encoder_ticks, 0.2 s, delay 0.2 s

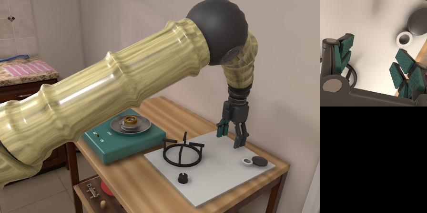R joints 124 32 24 75 -45 -61 37, 883 -407 95, -1 0 -100, -39 -92 1, 80. Torso joints 648. Camera 19 -689 602, 74 53 -40, 60 -80 3
3459,2410,2326,2904,1541,1350,2466,80,648

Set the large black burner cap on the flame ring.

3402,2437,2334,2781,1547,1311,2378,80,649
